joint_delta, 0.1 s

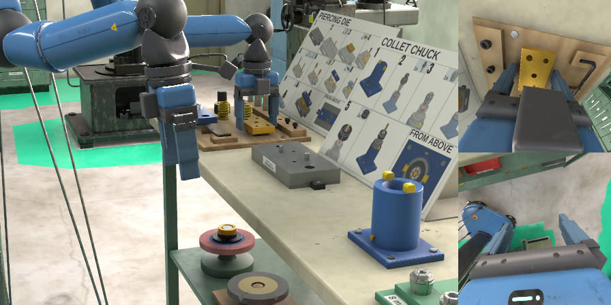R joints 8 19 88 1 -100 132, 574 -283 139, 13 -1 -99, 64 -76 9, 94. L joints 26 8 84 0 -91 -75, 442 396 27, 0 0 -100, -75 -66 0, 74. Torso joints 830. Base. Camera 1061 -1270 489, -37 88 -29, 92 38 0

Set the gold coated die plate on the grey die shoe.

L500500500500500500460 B500500500
